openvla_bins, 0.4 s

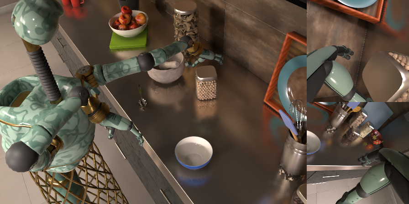R -85 112 965, 11 72 69, 96 10 -26, 81, tips 13 -10 103, 18 89 104, 3 90 105. L 248 -171 1463, 9 44 90, -99 11 4, 81, tips 13 25 95, 18 -103 95, 3 -103 97. Camera 1092, -11 -72 -69

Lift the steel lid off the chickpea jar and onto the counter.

128 128 128 128 128 128 255 128 128 128 128 128 128 128 128 128 128 137 136 129 128 126 255 128 121 131 128 132 130 128 131 129
